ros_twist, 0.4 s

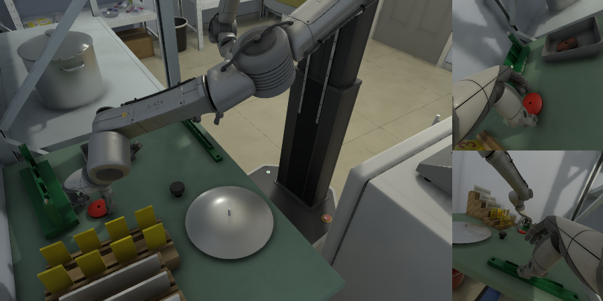R 414 -17 930, 48 34 -81, 87 -7 49, 62, tips 12 12 134, 25 90 136, 6 89 135, -11 90 131. L 782 22 860, 0 0 -100, -52 85 0, 61, tips 12 -12 134, 26 -89 135, 7 -90 135, -11 -43 71. Base. Camera 841 613 1476, -46 -59 -66, -78 62 0

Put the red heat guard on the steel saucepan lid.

right_twist: {linear: {x: 0.000, y: 0.000, z: 0.000}, angular: {x: 0.00, y: 0.00, z: 0.00}}
right_gripper: {position: 0.062}
right_thumb: {thumb_x: 0.000, thumb_y: 0.000, thumb_z: 0.000}
right_index: {index_x: 0.000, index_y: 0.000, index_z: 0.000}
right_middle: {middle_x: 0.000, middle_y: 0.000, middle_z: 0.000}
right_ring: {ring_x: 0.000, ring_y: 0.000, ring_z: 0.000}
left_twist: {linear: {x: -0.003, y: 0.001, z: -0.011}, angular: {x: 0.00, y: 0.00, z: 0.00}}
left_gripper: {position: 0.059}
left_thumb: {thumb_x: 0.000, thumb_y: -0.006, thumb_z: -0.001}
left_index: {index_x: 0.000, index_y: 0.005, index_z: 0.000}
left_middle: {middle_x: 0.000, middle_y: 0.004, middle_z: 0.000}
left_ring: {ring_x: 0.000, ring_y: 0.000, ring_z: 0.000}
cmd_vel: {linear: {x: 0.000, y: 0.000}, angular: {z: 0.000}}
